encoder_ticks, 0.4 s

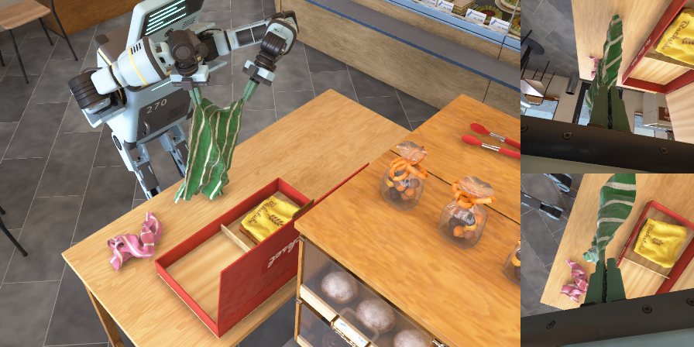R joints 154 24 -93 81 -49 100 -66, 452 -87 482, -1 16 -99, 78 61 9, 2. L joints 134 56 -88 113 129 -68 -33, 429 137 367, 0 -65 -76, 100 0 0, 2. Torso joints 435. Base. Camera 1579 -834 1433, -54 48 -69, 68 73 -2
3802,2321,985,2965,1486,3191,1299,2,3572,2688,1052,3332,3520,1271,1676,2,435,0,0,2048

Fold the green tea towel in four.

3821,2350,950,2998,1510,3149,1426,6,3632,2637,1056,3266,3516,1156,1705,5,434,0,0,2048
